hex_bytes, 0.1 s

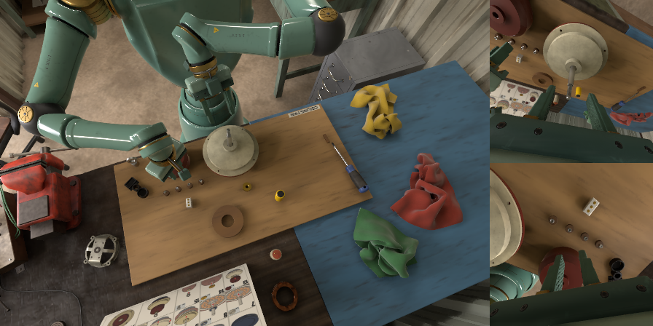R -211 703 259, -1 100 0, -49 0 -87, 26. L -67 582 387, 24 87 -44, 87 0 49, 54. Base. Camera 801, 0 93 38, 100 0 0

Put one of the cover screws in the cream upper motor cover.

8D67AE87680F7F07DFCA97828A175980A83280382A800800800
